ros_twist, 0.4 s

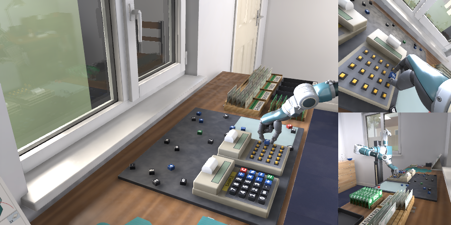R 379 -402 818, 0 2 -100, 100 -1 0, 5, tips 15 34 124, 15 63 125, 7 45 62, -10 42 56, -22 42 51. Base. Camera 224 684 1413, 43 -80 -42, -88 -47 -1

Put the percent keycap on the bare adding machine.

twist: {linear: {x: 0.000, y: 0.000, z: 0.000}, angular: {x: 0.00, y: 0.00, z: 0.00}}
gripper: {position: 0.007}
thumb: {thumb_x: -0.002, thumb_y: -0.038, thumb_z: 0.011}
index: {index_x: -0.005, index_y: 0.035, index_z: 0.011}
middle: {middle_x: 0.000, middle_y: 0.000, middle_z: 0.000}
ring: {ring_x: 0.000, ring_y: 0.000, ring_z: 0.000}
little: {little_x: 0.000, little_y: 0.000, little_z: 0.000}
cmd_vel: {linear: {x: 0.000, y: 0.000}, angular: {z: 0.000}}
